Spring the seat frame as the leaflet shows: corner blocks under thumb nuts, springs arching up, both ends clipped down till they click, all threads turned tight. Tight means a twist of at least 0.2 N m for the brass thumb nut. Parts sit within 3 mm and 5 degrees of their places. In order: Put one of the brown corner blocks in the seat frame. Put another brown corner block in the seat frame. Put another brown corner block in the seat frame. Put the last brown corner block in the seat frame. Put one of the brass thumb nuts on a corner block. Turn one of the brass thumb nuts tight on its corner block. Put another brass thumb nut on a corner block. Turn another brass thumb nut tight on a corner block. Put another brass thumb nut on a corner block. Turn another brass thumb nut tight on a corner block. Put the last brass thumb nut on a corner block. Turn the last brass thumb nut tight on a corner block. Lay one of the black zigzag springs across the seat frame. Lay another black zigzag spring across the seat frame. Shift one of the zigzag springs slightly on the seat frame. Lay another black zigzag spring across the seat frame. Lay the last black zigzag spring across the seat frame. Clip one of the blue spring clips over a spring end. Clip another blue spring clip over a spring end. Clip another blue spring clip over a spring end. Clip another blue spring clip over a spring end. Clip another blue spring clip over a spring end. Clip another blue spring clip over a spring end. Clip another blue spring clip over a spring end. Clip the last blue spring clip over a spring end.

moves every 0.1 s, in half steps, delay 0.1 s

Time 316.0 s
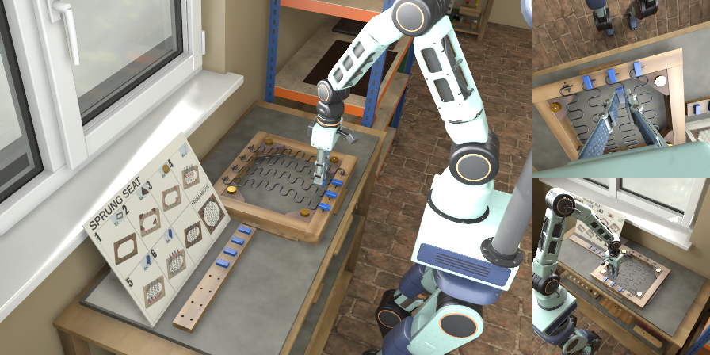C537 R559740563500600500462499407015e589599520

R567502585
R565506585
R561518577
R551528567
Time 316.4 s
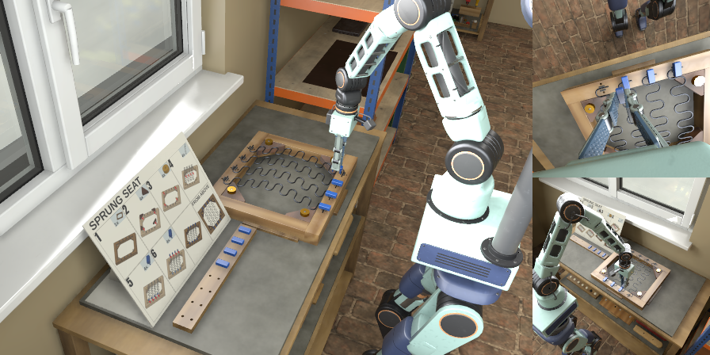C537 R573741582500600499461499408015e593600531

R533532541
R512528518
R503516503
R500506500
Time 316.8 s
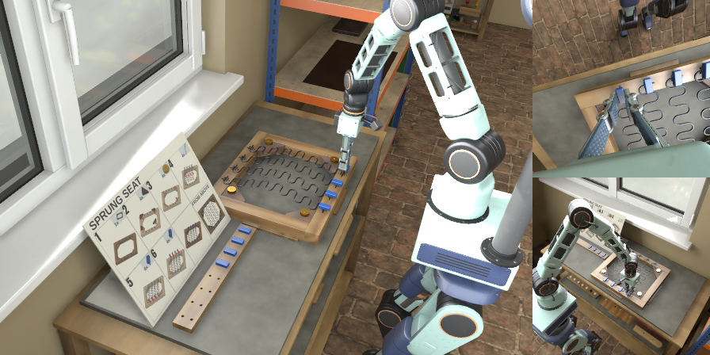C537 R579748589500600499461500408015e594605541

hold
hold
hold
R498504500
R498508500500498500500
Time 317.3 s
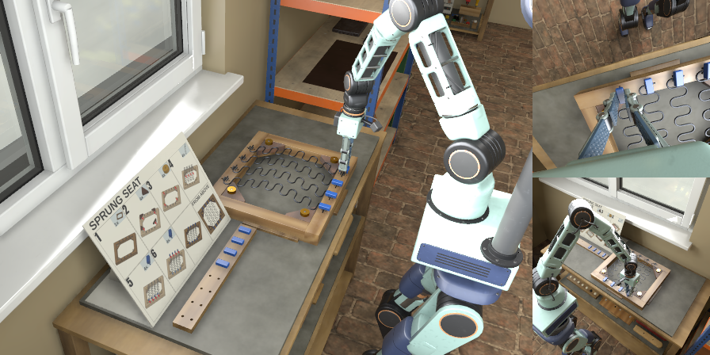C537 R579748589500600500461500408015e593605541

R498512501
R500512502
R500512500
R500512500
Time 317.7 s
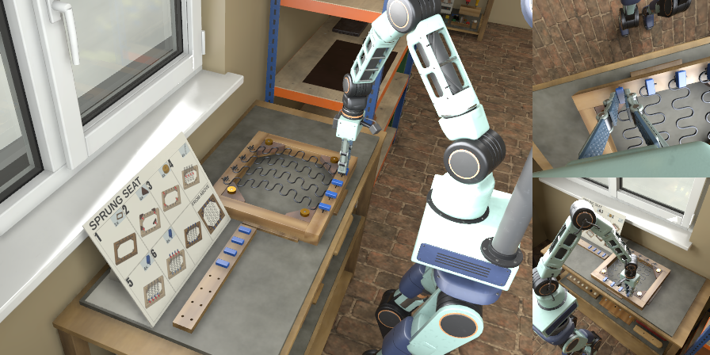C537 R579750590500600500462500407015e593607543

R500510500
R500510500
R500512500
R500518500
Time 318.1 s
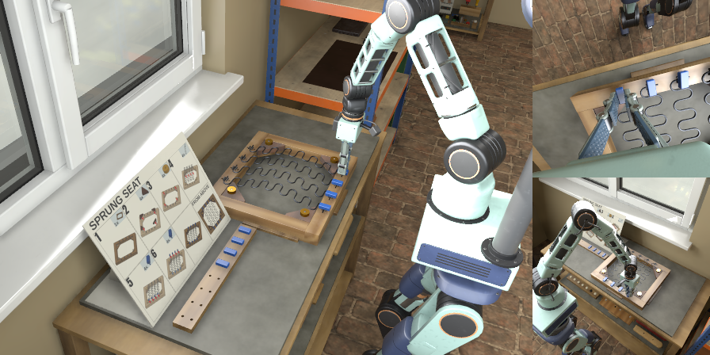C537 R579752590500600500462500407015e592608544

R500522500
R500500502
R498500500
hold
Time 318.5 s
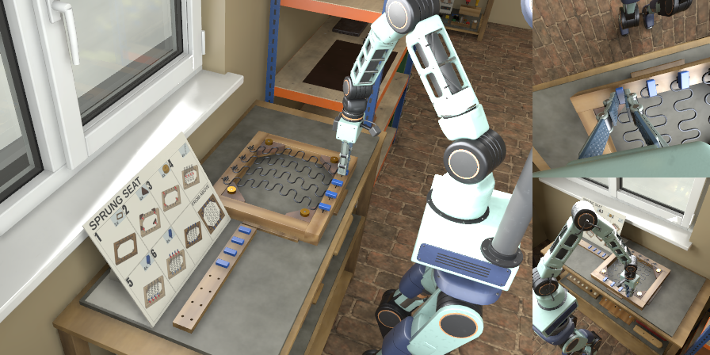C537 R579752590500600500462500407015e593608544

hold
hold
hold
R498500500500500500510
R498500500500500500509
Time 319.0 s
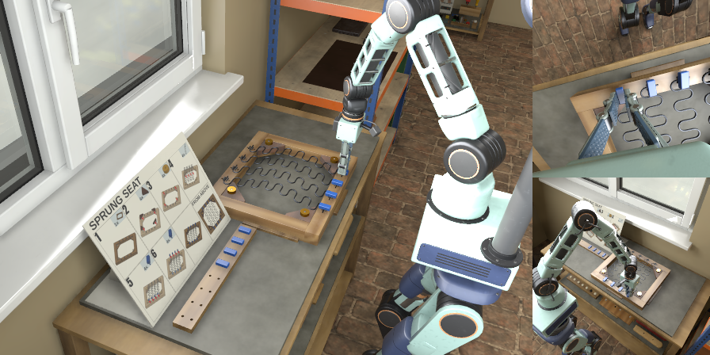C537 R579752590500600500462500407015e593608544

hold
hold
hold
hold
R500488500
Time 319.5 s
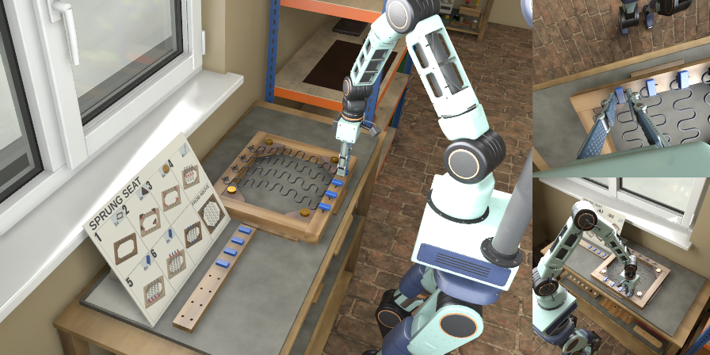C537 R579752589500600500462500407024e592608544

R497476495500500500505
R483466477
R467468459
R449480440
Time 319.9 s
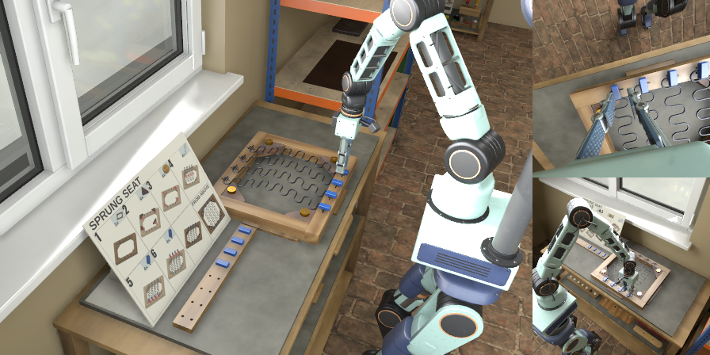C537 R576746586500600500462500407029e593605540

R439494425
R436500420
R434500419
R433500421
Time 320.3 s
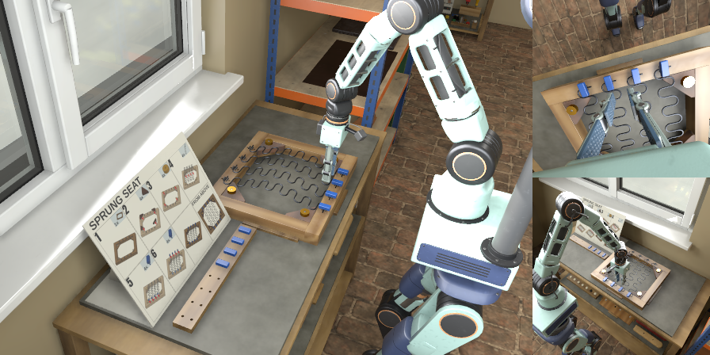C537 R561745568500600500462500407029e588602526

R434500419
R434500419
R435500422
R434500419e474508448
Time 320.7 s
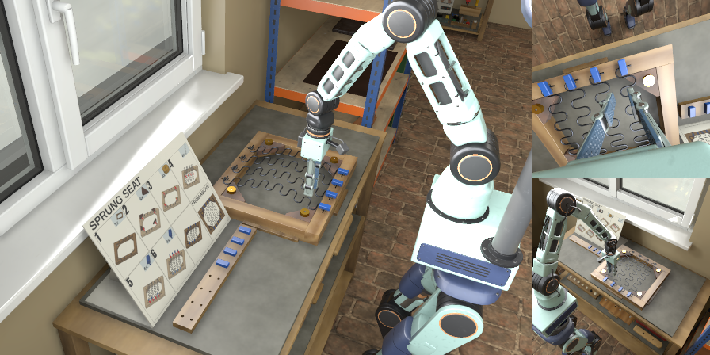C537 R548745552500600500462500407029e584602518

R436500420
R434500419
R435500422
R435500422
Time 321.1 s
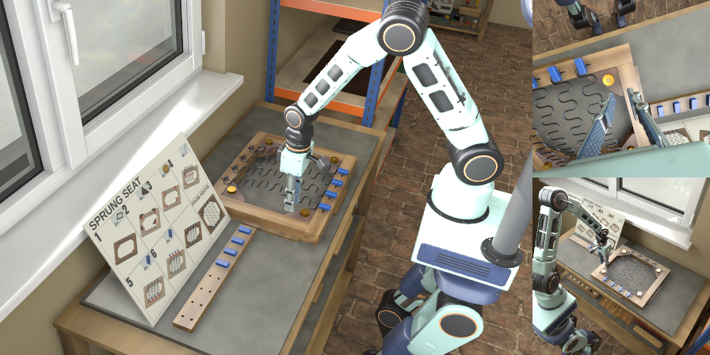C537 R534745534500600500462500407029e579604506

R436500420
R433500421
R434500419
R432500419
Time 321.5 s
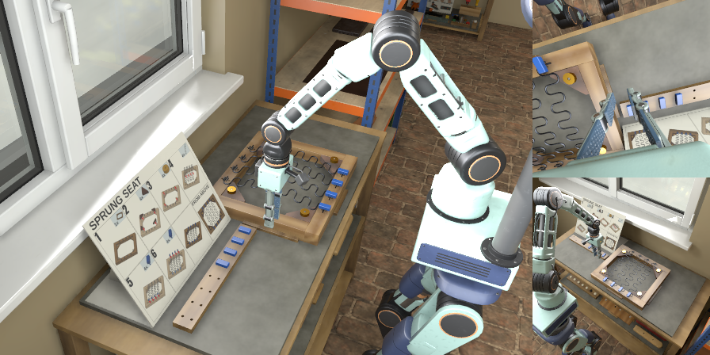C537 R520745517500600500462500407029e574607496

R432502421
R430510428e470540457
R426516434
R427524448
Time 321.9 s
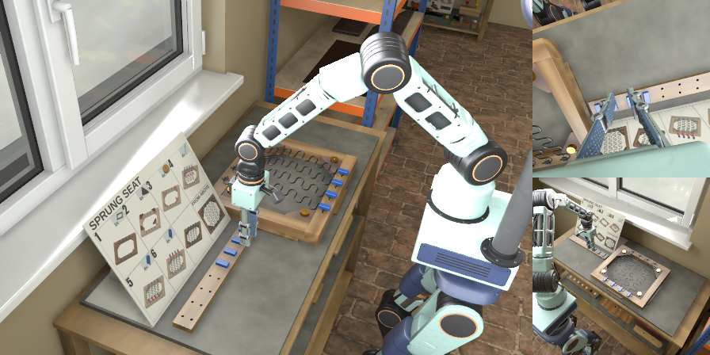C537 R504746500501600500462501407029e568615486

R431528462
R450526477
R468518488
R484508496
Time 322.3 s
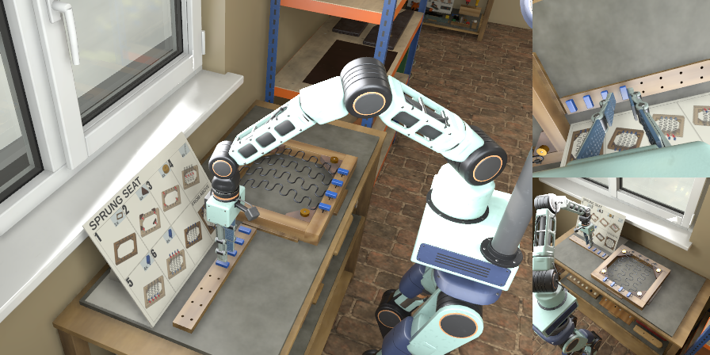C537 R491752492501600500462501407029e560626482

hold
hold
hold
R500510502
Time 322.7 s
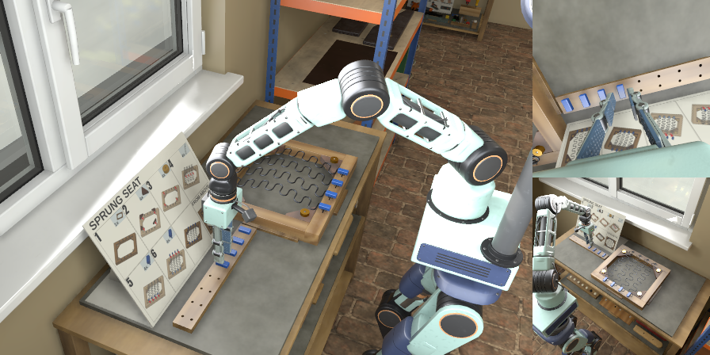C537 R490752492500600500462500407029e559628482

R500520502
R500524500
R498524500
R500522500
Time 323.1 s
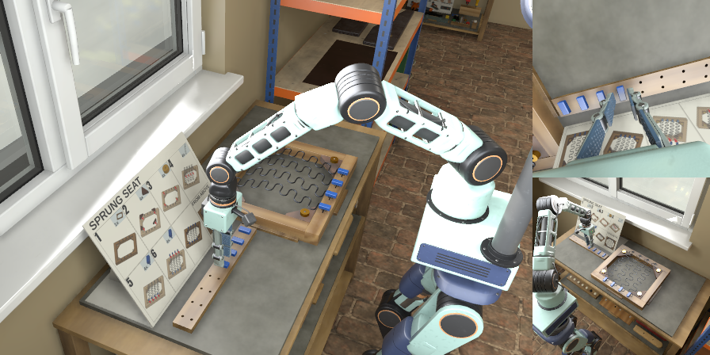C537 R490756492500600500462500407029e558630482

R500518500
R500510500
hold
hold
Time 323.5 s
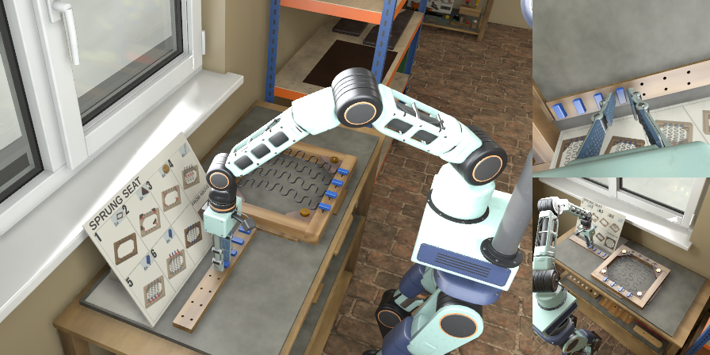C537 R490760492500600500462500407029e556632482

R500500500500500500479
hold
hold
hold
hold
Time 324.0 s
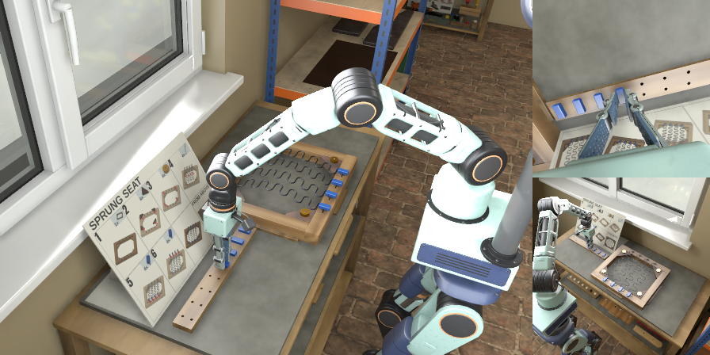C537 R490760492500600500462500407015e556632482

hold
hold
hold
R500486500
R501470502
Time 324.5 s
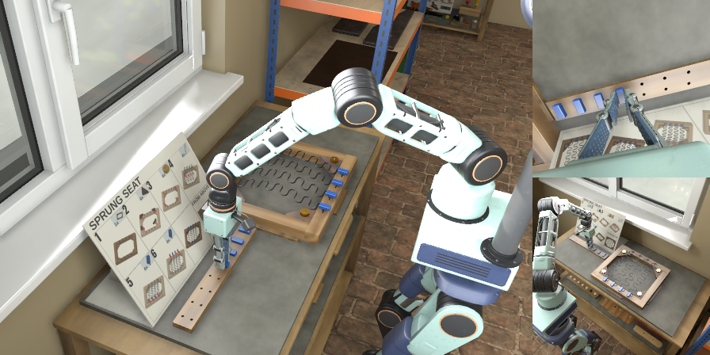C537 R490760492500600500462500407015e556632482

R504450509
R509438521
R511426538
R514426557
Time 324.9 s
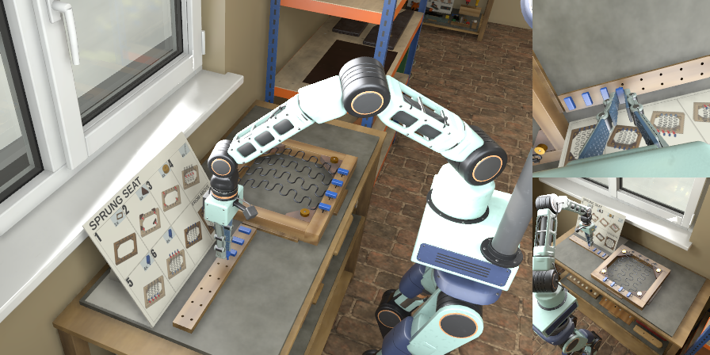C537 R491750494499600500462500407015e560625484

R511446577
R509468595
R507486603
R506494605e491506545
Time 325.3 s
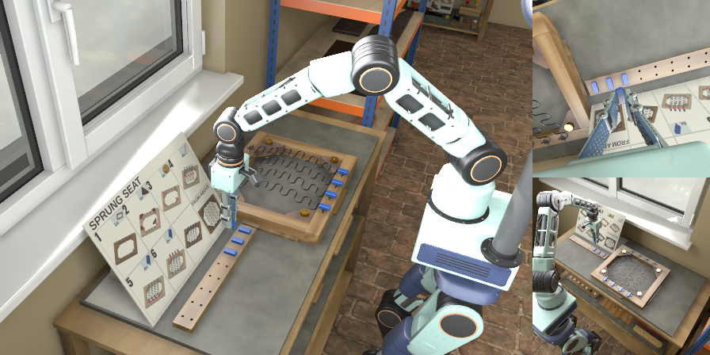C537 R493738510500600500462500407015e564618492

R504500604
R503500602
R505500602
R504500604
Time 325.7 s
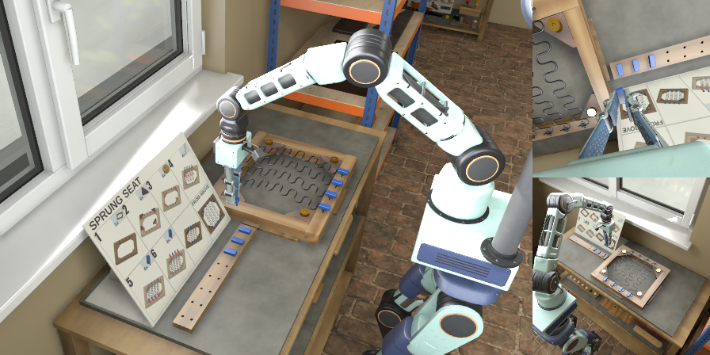C537 R494737533500600499462500407015e562620503

R505502602
R503504602
R495512600
R484522595502502500500
